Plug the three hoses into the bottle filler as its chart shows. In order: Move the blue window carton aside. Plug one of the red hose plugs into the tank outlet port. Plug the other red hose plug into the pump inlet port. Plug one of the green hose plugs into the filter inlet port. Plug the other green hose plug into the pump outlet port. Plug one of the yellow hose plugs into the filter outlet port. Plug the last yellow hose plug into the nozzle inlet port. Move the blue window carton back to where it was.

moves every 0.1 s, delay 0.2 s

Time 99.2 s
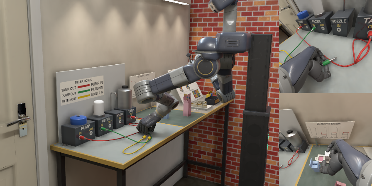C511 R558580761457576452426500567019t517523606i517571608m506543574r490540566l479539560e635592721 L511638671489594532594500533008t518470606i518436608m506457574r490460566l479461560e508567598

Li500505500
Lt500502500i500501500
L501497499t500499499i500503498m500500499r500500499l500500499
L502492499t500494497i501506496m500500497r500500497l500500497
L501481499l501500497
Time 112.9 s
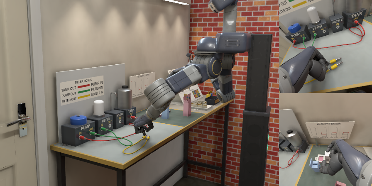C511 R558580761457576452426500567019t517523606i517571608m506543574r490540566l479539560e635592721 L508628633512594532593500464000t521456580i517453624m506456575r490460566l477462560e520557532

L495508502
L489504504
L487500505
L486500505
L486500505
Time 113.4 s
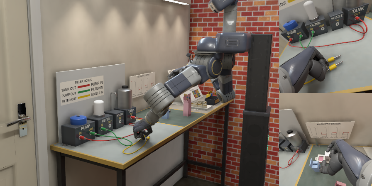C511 R558580760457576452426500567019t517523606i517571608m506543574r490540566l479539560e635592721 L507634635513594532593500463000t521456580i518454624m506456575r490460566l477462560e520561534

L487499504
L495494501i499497501
L503487498i499496501e497490499
L507480497i500498501e497486497
L508476495i500499500e498483495
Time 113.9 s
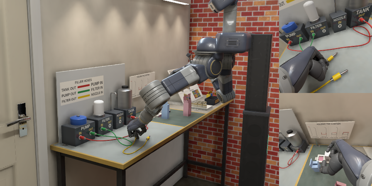C511 R558580761457576452426500567019t517523606i517571608m506543574r490540566l479539560e635592721 L500633637513594532593500464000t521456580i517453624m506456575r490460566l477462560e516559537

L506474490i500499500e501478490
L504474486e504475487
L503484490i500501500e503482490
L502495496i500502499
Li500501500
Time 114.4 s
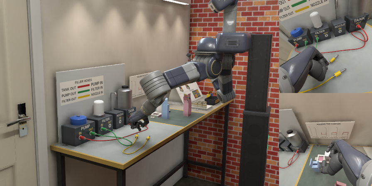C511 R558580761457576452426500567019t517523606i517571608m506543574r490540566l479539560e635592721 L503621633512594532593500464000t521456580i517452624m506456575r490460566l477462560e517548532

hold
hold
hold
Lt500499502i500497501
Lt499502518i498483504
Lt496519538i497462504l501500500
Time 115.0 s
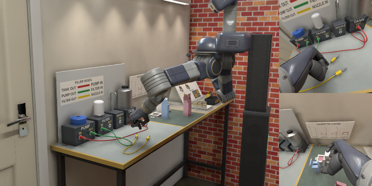C511 R558580761457576452426500567019t517523606i517571608m506543574r490540566l479539560e635592721 L503619633512594532593500464000t521456580i517452624m506456575r490460566l477462560e517546532

Lt495542541i498451499
Lt495552525i500459495
hold
Lt499519498
Lt500507498i500493498l501499500
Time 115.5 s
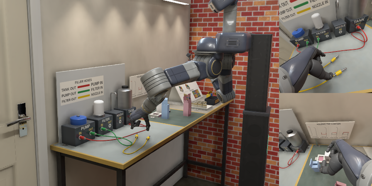C511 R558580761457576452426500567019t517523606i517571608m506543574r490540566l479539560e635592721 L503619633512594532593500464055t516500625i515403626m506456575r490460566l478462560e517546532

hold
hold
Lt500501500
hold
Lt500498501i500501500
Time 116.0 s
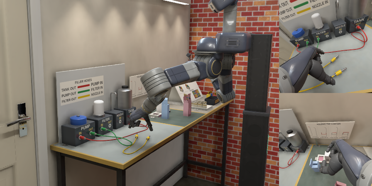C511 R558580761457576452426500567019t517523606i517571608m506543574r490540566l479539560e635592721 L503619633512594532593500464071t515512623i515395624m506456575r490460566l479461560e517546532

Lt500485502i500509502
Lt500489501i500511501
Lt500489500i500515496
Lt500493497i500512493
Lt500490491i500514484
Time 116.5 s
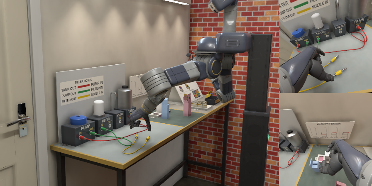C511 R558580761457576452426500567019t517523606i517571608m506543574r490540566l479539560e635592721 L503619633512594532593500464055t515500625i515405625m506456575r490460566l479461560e517546532

Lt501487483i501512486
Li501510490
Lt500490490i501508497
Lt500491496
Lt500498500i501504499m500500499r500500499l500500499
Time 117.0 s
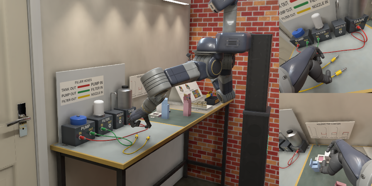C511 R558580761457576452426500567019t517523606i517571608m506543574r490540566l479539560e635592721 L503619633512594532593500464029t516485609i516425608m506456575r490460566l479461560e517546532

Lt501490497i502512495m500500497r500500497l500500498
Lt501499500i500500501m500501500r500501500l500501500
Lt500500499i500500501m500500501r500500501l500500501
Lt500502501i499494503
hold
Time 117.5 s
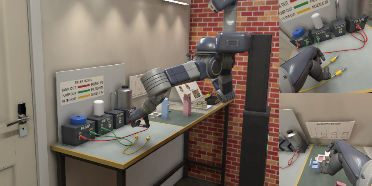C511 R558580761457576452426500567019t517523606i517571608m506543574r490540566l479539560e635592721 L503619633512594532593500464015t517475606i518434607m506457573r490460565l478461559e517546532

hold
Li500499500
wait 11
L500503503500498500500
L499509508500494500500
L499514514500489501500
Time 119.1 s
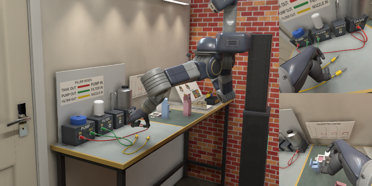C511 R558580761457576452426500567019t517523606i517571608m506543574r490540566l479539560e635592721 L503619633512594532593500464018t517476607i517429608m506456574r490460566l478461560e517546532

L498518519500486501500
L499517519500486500500
L500514514500489500500e497526524
L501509508500493500500
hold
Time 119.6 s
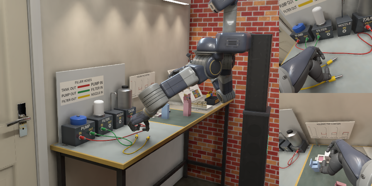C511 R558580761457576452426500567019t517523606i517571608m506543574r490540566l479539560e635592721 L502627641506594533599500483019t517476607i517429608m506456574r490460566l478461560e515564542

L501500500
hold
hold
L500500499
L499501499t500496500i500504500
L494505499t501493498i501507497m500500499r500500499l501500499
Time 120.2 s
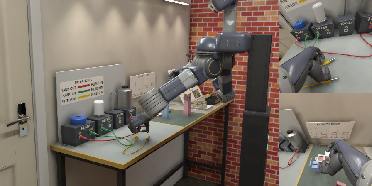C511 R558580761457576452426500567019t517523606i517571608m506543574r490540566l479539560e635592721 L502630643504594534599500489019t517476607i517429608m506456574r490460566l478461560e515568546

L490511499t500497500i500503500m501500500r500501500l501500500
L492515499t500493497i501507497m500500499r500500499l501500499
L496516499t501486495i502514494m500500497r500500497l500500497
L499513499501500501500t500500499i500503500m499500500r500499500l500500499e502505502
L501510499t500506503i499494503r500500501l500500501
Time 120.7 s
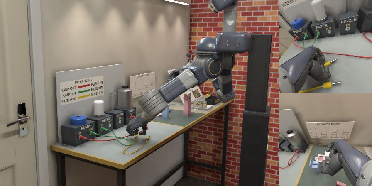C511 R558580761457576452426500567019t517523606i517571608m506543574r490540566l479539560e635592721 L498634643504594534599500489010t517471606i518435607m507456574r490460566l479461559e516569546

Lt499508504i498491504m500500502
L500503500t500505502i499494502
Lt500504502
hold
Lt500498502i500504501
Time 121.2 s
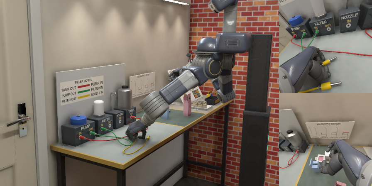C511 R558580761457576452426500567019t517523606i517571608m506543574r490540566l479539560e635592721 L498639643503594534599501489011t517471605i517434607m506457574r490460566l479461559e516571547

L501501499
L500500499t500497501i500505500
Li501505500
Lt500497500i501505500
Lt500497500i501505500
L500500499t500497500i500505500
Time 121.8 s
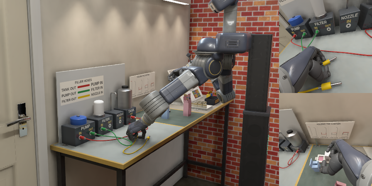C511 R558580761457576452426500567019t517523606i517571608m506543574r490540566l479539560e635592721 L498638643503594534599501489006t517469606i518439608m506457574r490460566l479461559e516571547

L500496499t500499499i500502498
L500491499t501495497i501505496m500500498r500500498l500500498
L501480499t501493496i502507495m500500497r500500497
L501475499t501497498i501504498m500500497l501500497
L501483499t500499499i500503499m500500497r500500497e495490500
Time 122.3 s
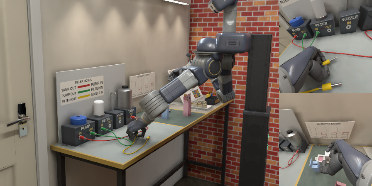C511 R557580761457576452426500567019t517523606i517571608m506543574r490540566l479539560e635592721 L498636643503594534599501489003t518467606i519442607m506456573r490460565l479461559e516570546

Lm500500497r500500497l501499498
Lm500500497l500500498
Lm500500497r500500497l500500498
L500498500500499500500m500500497l500500498
L499494500500496499500
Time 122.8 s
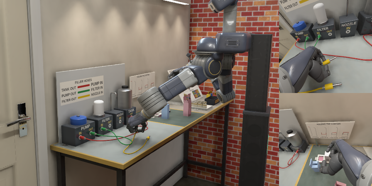C511 R558580761457576452426500567019t517523606i517571608m506543574r490540566l479539560e635592721 L498630643503594534599501489003t518467606i518442608m506456568r490460561l479460555e514567546

L498490502500492498500m500499497r500499498l500499498
L495490505500487498500
L492492507500483498500
L490495508500482498500r500499499l500499499e494510526
L490497509500482498500
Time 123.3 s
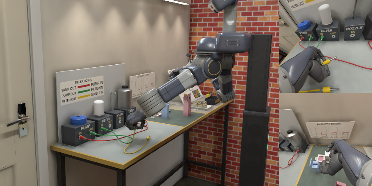C511 R558580760457576452426500567019t517523606i517571608m506543574r490540566l479539560e635592721 L496626645500594535600498505004t518467606i518442608m506455564r490459558l478459552e514569550

L489499509500483498500
L489500509500483498500
L489500509501482498500
L489501509501482498500e498505527
L489502508501482498500e498503527
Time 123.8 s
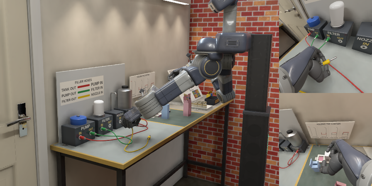C511 R558580761457576452426500567019t517523606i517571608m506543574r490540566l479539560e635592721 L489625651493594533592494538004t518467606i518442608m506455564r490458557l478459552e512575564

L489503508501483498500e499503526
L490505507501483498500e500503525
L490506507502482498500
L489507507502482499500
L489506506501484499500
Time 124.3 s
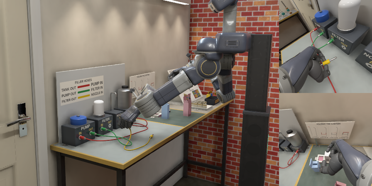C511 R558580761457576452426500567019t517523606i517571608m506543574r490540566l479539560e635592721 L482628656486594532574489567004t518467605i518442608m506455564r490458557l478459552e511577579

L488504507501489499500
L488502507501494499500
L492501503501497500500
hold
L501499499
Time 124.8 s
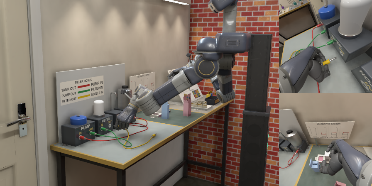C511 R558580761457576452426500567019t517523606i517571608m506543574r490540566l479539560e635592721 L476630660481594530557486581004t518467605i518442608m506455564r490458557l478459552e512578590

L501499499
L499499500500500500500
L494499502499497499500
L491499505498495498500
L492499505
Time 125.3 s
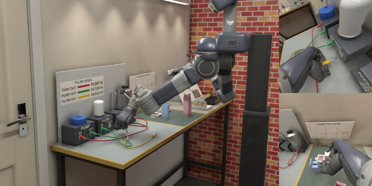C511 R558580761457576452426500567019t517523606i517571608m506543574r490540566l479539560e635592721 L475630660481594529556486582004t518467605i518442608m506455564r490458557l478459552e512578590

L495499503500499499500
L496499501e498495505
L496499500500500500500e498494504
hold
L500499500
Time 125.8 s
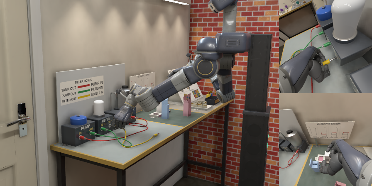C511 R558580761457576452426500567019t517523606i517571608m506543574r490540566l479539560e635592721 L471630663482595527552486584004t518467605i518441608m506455564r490458557l478459552e512575596

hold
hold
hold
Lt499498499i501505497r499499500
L500500499t500494497i502509495m500500501l501500501
L498500501t500491496i502511494
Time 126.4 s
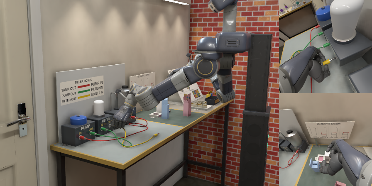C511 R558580761457576452426500567019t517523606i517571608m506543574r490540566l479539560e635592721 L471630663482595527552486584004t518467605i518441608m506455564r490458557l478459552e512574597

L495499503i502511494m500500499r500499499l500500499
L493499504t500489495i502513493
L492499504t501487494i503515492
L491498507t502485492i502517490
L491497510t503482491i498519487
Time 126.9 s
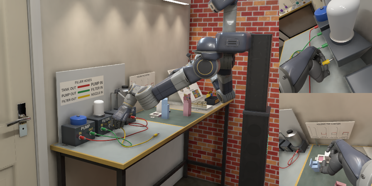C511 R558580761457576452426500567019t517523606i517571608m506543574r490540566l479539560e635592721 L469631664482595527552486584002t517466605i520442607m506455563r490457557l478458551e512573598

L492498509t504480489i503522485
L491498510t507479488i506524483
L490497511t507478486i506524482
L489497512
L490497511
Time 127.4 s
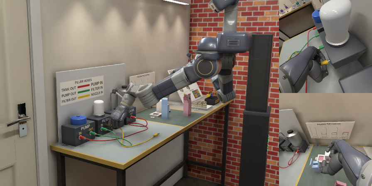C511 R558580760457576452425500567019t517523606i517571608m506543574r490540566l479539560e635592721 L466631665482595526551486585001t513464604i518442608m506455563r490457556l478459551e512572602

L492497509
L493497508
L494497507
L499497502
L504498498
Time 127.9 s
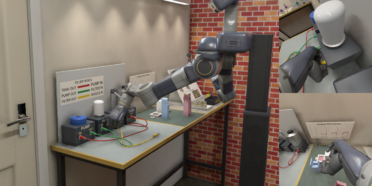C511 R558580760457576452426500567019t517523606i517571608m506543574r490540566l479539560e635592721 L464631667482595526551486585000t513463603i518441608m506455563r490457556l478459551e512571605

L505498498
L504498499
hold
L503498499
Lt504484491i505520487
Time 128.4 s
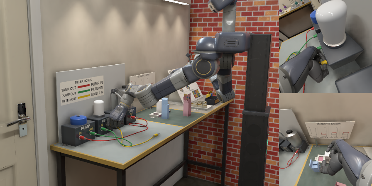C511 R557580761457576452426500567019t517523606i517571608m506543574r490540566l479539560e635592721 L464631667482594527552486584000t515463603i518441608m506455563r490457556l478459551e512572602

L502499500t501494497i501508496
L501500500t500501500i500499500
Lt500502500i500499499
L501499498t500504500i500498499
L502496497t500505500i500498499
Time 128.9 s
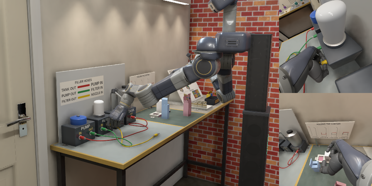C511 R558580761457576452426500567019t517523606i517571608m506543574r490540566l479539560e635592721 L464630667482595527552486584002t515464604i518439609m506455563r490457556l478459551e512572602

L503491496t500512502i499490499m500501505r500502503l501501504e496496496
L504484493t501509502i499490499m500502507r500501503l500501503e494494493
L507478491500501500500i499493500m500501509r500502507l501502506
L512477490500504500500i500499500m500500506r500500504l500501503
L516480490500508500500t501501501m500499504r500500504l500500503
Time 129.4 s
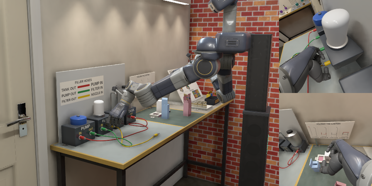C511 R558580761457576452426500567019t517523606i517571608m506543574r490540566l479539560e635592721 L466625665482595527553486584018t516476606i517429608m506457568r490458559l478460554e511571600

L519486491499513501500r500500502l500500502
L521490491499516501500i500501500r500500502l501501502
L521492491499518501500m500500501l501501502e497501476
L522495491499518502500r500500501e498500476
L522497492500518502500r500501501e500502477
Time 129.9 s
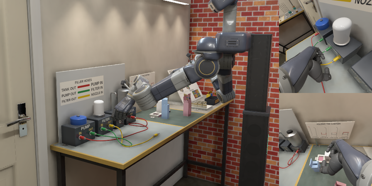C511 R558580761457576452426500567019t517523606i517571608m506543574r490540566l479539560e635592721 L476617660487595530570488570019t517477607i517429608m506456574r490459564l478461558e509572589

L523498493500518501500
L523499492499518501500r500501501
L522499492500518501500
L522500493500518501500e502499478
L523501493500518501500e502497479
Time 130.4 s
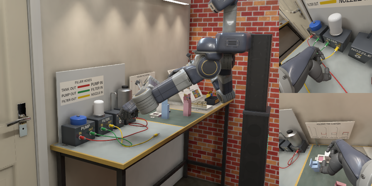C511 R558580761457576452426500567019t517523606i517571608m506543574r490540566l479539560e635592721 L488616657494595532590491542019t517477607i517430608m506456574r490460566l479461559e509573576

L523502493500518502500e502497478
L523502493501518502500
L522502493501518501500
L522503493500518501500
L522504493500518501500e503493480
